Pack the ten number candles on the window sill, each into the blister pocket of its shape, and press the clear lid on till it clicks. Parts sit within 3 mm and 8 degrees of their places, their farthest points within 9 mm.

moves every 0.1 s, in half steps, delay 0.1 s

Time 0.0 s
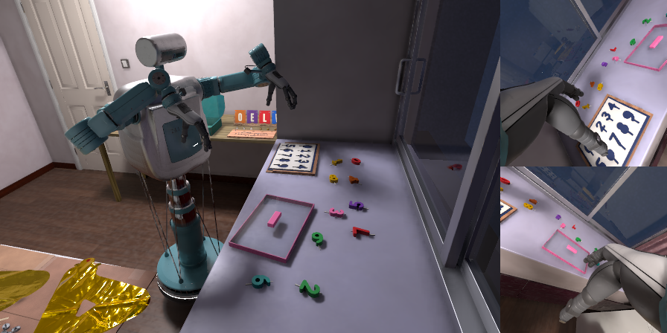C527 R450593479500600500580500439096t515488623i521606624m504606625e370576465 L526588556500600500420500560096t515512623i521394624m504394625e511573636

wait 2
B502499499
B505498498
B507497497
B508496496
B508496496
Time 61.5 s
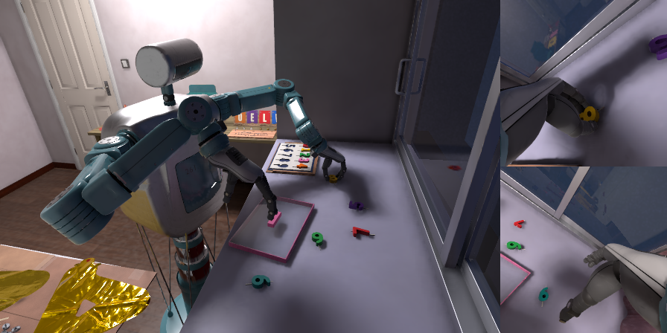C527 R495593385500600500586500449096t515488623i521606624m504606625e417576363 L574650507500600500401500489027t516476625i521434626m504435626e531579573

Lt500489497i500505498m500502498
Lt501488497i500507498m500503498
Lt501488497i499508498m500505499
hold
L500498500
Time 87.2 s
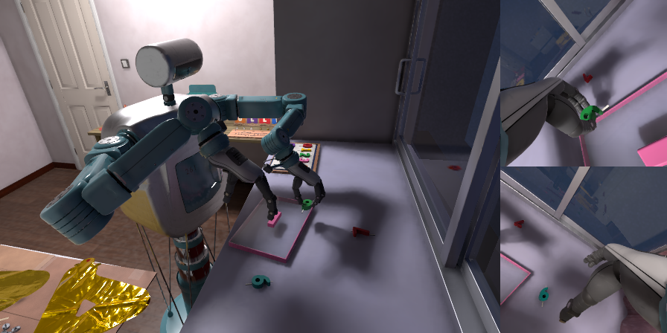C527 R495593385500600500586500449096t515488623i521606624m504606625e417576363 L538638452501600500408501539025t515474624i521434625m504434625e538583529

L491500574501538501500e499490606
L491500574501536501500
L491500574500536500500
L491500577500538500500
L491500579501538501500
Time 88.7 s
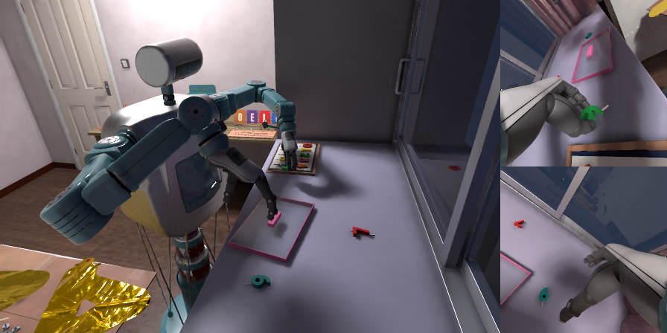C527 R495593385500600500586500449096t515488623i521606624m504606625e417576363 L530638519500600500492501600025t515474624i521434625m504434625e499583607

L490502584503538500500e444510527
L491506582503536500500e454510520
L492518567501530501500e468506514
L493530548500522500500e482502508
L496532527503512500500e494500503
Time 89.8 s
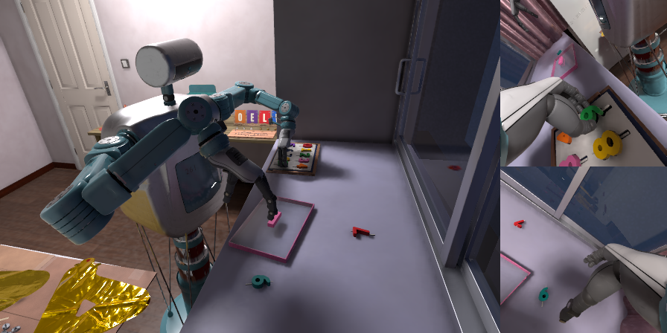C527 R495593385500600500586500449096t515488623i521606624m504606625e417576363 L528645539500600500522500598025t515474624i521434625m504434625e487585612

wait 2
L499504501
L499506501
L500508500
L500510500
L500508500
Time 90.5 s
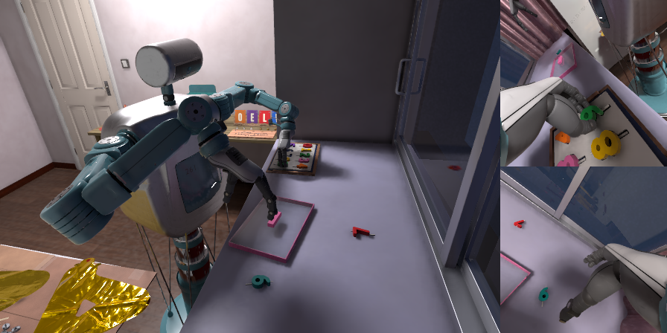C527 R495593385500600500586500449096t515488623i521606624m504606625e417576363 L528647539500600500522500598025t515474624i521434625m504434625e487585612

hold
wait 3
L500502500t500494499i500503499m500503499
Lt500501500i500501500m500501500
Li500499500m500499500
Lt500501500i500498500m500498500
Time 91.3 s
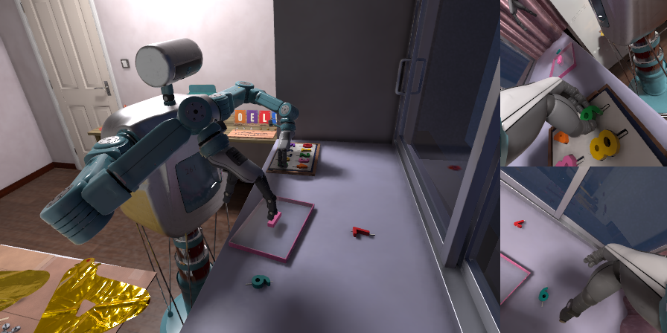C527 R494593385500600500586500449096t515488623i521606624m504606625e417576363 L527647539500600500522500598026t515475624i522434625m504434625e488585612

Lt500501500i500497500m500497500
L500498500t500503500i500497500m500496500
L500486500t500504500i500497500m500495500
L500472500m500496500
L499460501t500503500i500496500m500495500
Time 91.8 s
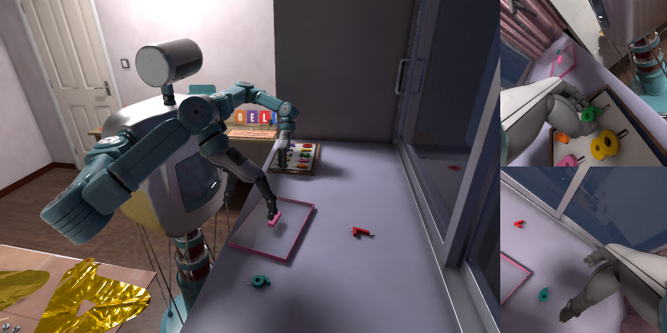C527 R495593385500600500586500449096t515488623i521606624m504606625e417576363 L528646539500600500522500598033t515478624i522430625m504430625e487585612

L500454500
L500470500
L500490500i500498500
hold
hold
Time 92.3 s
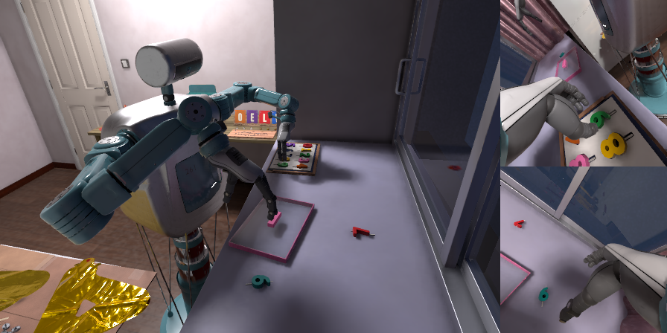C527 R495593385500600500586500449096t515488623i521606624m504606625e417576363 L527638540500600500522500598040t515481624i522426625m504425625e486585612

B500500495
B500500480
B500500463
B500500453
B500500455
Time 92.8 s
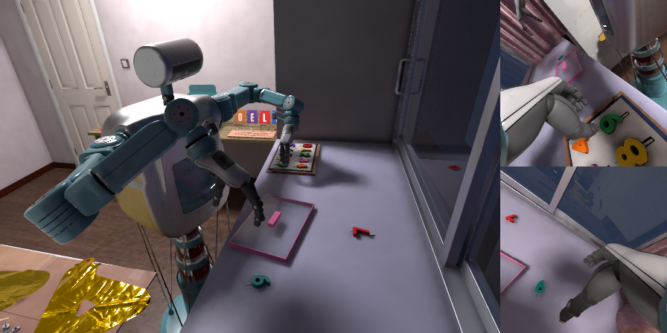C527 R486593380500600500582500442096t515488623i521606624m504606625e409576363 L531638531500600500529500596041t515481624i522425625m504425625e493585608

B500500467
B500500485
hold
hold
hold
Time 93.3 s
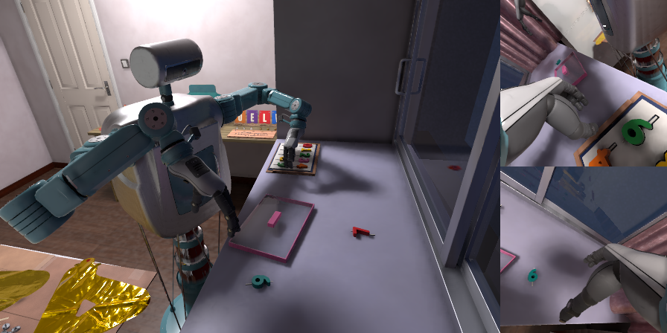C527 R476593375500600500577500436096t515488623i521606624m504606625e396576365 L533638522500600500537500593041t515481624i522425625m504425625e504585601

hold
L497500489
L492500473
L489500454500502500500
L484500435
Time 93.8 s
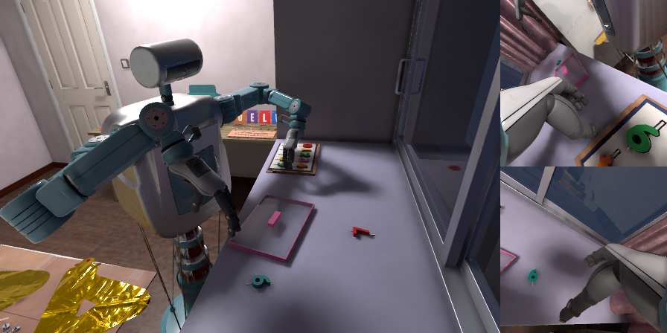C527 R477593376500600500577500436096t515488623i521606624m504606625e397576365 L532638519500600500537500593041t515481624i522425625m504425625e506585600

L478498419500502500500
L475498407
L473500400500502500500
L472500396
L472500396497502500500
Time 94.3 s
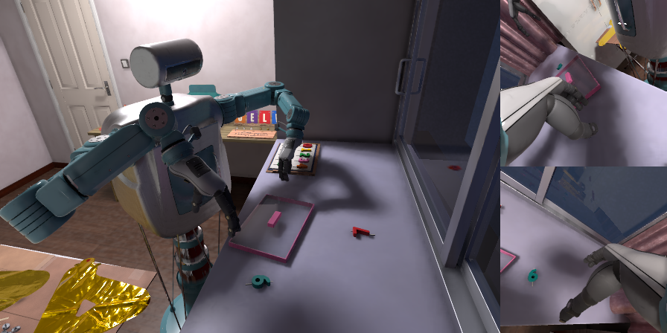C527 R477593375500600500577500436096t515488623i521606624m504606625e397576365 L526638495500600501539499592041t515481624i522425625m504425625e523583587

L473500397497502500500e567490409
L473500397499502499500
L473498397499502499500
L473500397499502501500
L473500397499502501500
